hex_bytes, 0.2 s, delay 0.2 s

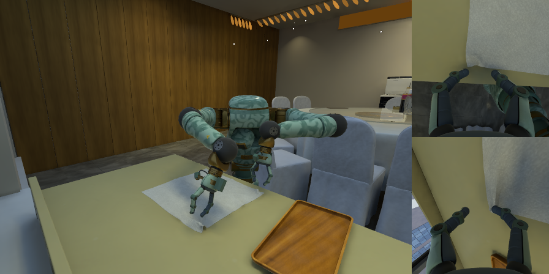R -23 308 472, -42 82 -40, 59 58 56, 29, tips 0 -20 96, 0 20 97. L 176 314 658, -19 96 -18, -68 0 73, 29, tips 0 20 97, 0 -20 96. Camera 1152, 0 24 97, 100 1 0

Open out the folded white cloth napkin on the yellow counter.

8088237F378C87BA63A8880080080080080080081880381080078C800A7A800800800800800800
